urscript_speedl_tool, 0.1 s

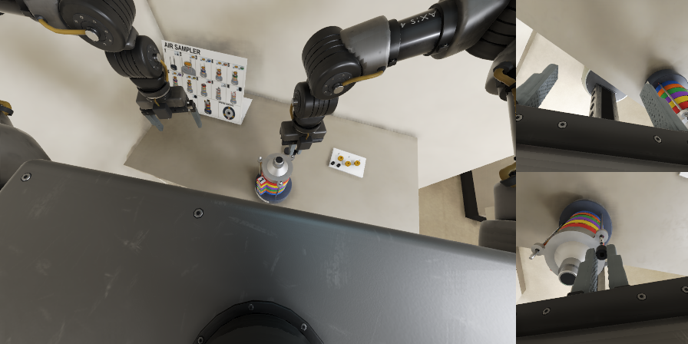R 119 478 282, 0 100 0, 100 0 10, 14. L -244 434 348, 0 100 0, 99 0 10, 110. Base. Camera 751, 0 92 40, 100 0 0

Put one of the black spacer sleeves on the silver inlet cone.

speedl(in_tool([0.010, 0.005, 0.025, 0.00, 0.00, 0.00]), a=5) # right
rq_move(255) # right
speedl(in_tool([0.000, 0.000, 0.000, 0.00, 0.00, 0.00]), a=5) # left
rq_move(0) # left
set_base([0.000, 0.000, 0.00])
